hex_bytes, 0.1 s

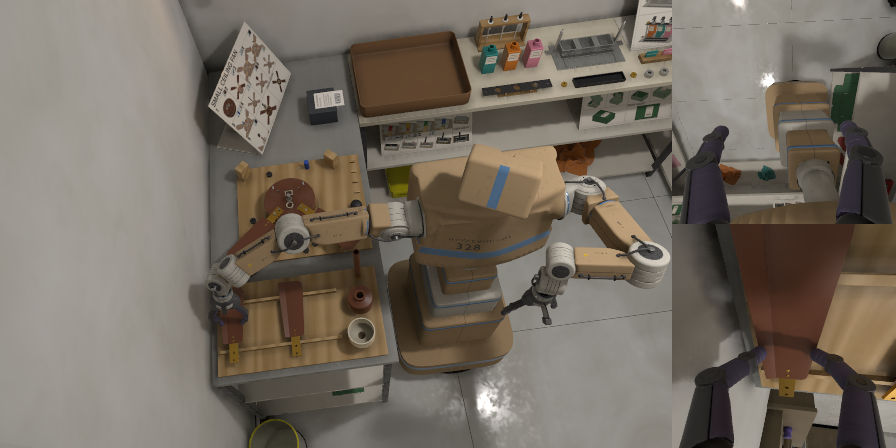R -455 1694 521, -6 96 -28, 99 9 9, 50, tips 0 -28 146, 0 39 146. L 475 1601 515, 0 100 0, -99 0 -11, 126, tips 0 75 146, 0 -74 147. Base. Camera 1754, -6 89 45, 100 7 0

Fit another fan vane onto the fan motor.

7F98027D6800800800B83800800800800800800800800800800800800000800800800800800800800800800
